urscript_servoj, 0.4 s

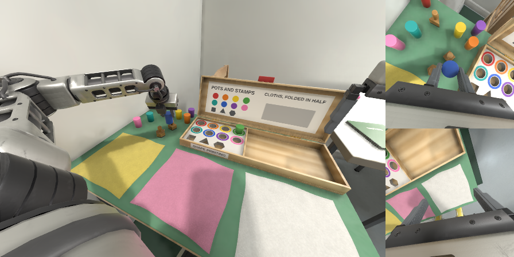R joints 123 27 -101 85 -61 97 -123, 452 -111 249, 0 0 -100, 0 -100 0, 110. L joints 112 82 -109 114 -113 79 65, 452 436 115, 43 26 -87, 52 -86 0, 37. Torso joints 233. Base. Head 36 36. Camera 111 52 402, 65 48 -59, 59 -81 0
servoj([2.1513, 0.4722, -1.7708, 1.4857, -1.0669, 1.6908, -2.1503]) # right
rq_move(0) # right
servoj([1.9630, 1.4351, -1.8950, 1.9891, -1.9664, 1.3721, 1.1269]) # left
rq_move(170) # left
set_torso([0.233])
set_base([0.000, 0.000, 0.0000])
set_head([0.6285, 0.6293])

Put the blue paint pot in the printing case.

servoj([2.1504, 0.4733, -1.7704, 1.4864, -1.0672, 1.6903, -2.1501]) # right
servoj([1.9055, 1.2114, -1.8672, 1.9467, -1.9335, 1.3217, 1.1756]) # left
rq_move(181) # left
set_base([0.000, 0.000, -0.0002])
set_head([0.6269, 0.6309])
